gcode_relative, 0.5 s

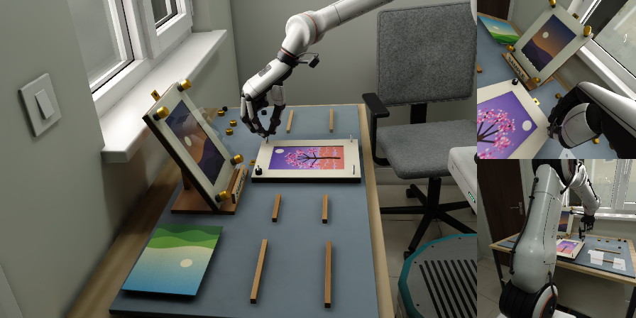R 711 -41 76, -1 -1 -100, 97 25 -1, 7, tips 21 52 177, 33 76 177, 9 83 178, -14 61 79, -31 59 73. Base. Camera 631 1179 632, 12 -88 -47, -99 -8 -10

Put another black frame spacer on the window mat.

G91 G1 X0.0 Y-0.4 Z-3.6 A0.0 B0.0 C0.0 S0.0
M100 (thumb) 1.3 0.1 -0.1
M100 (index) 0.3 0.1 0.0
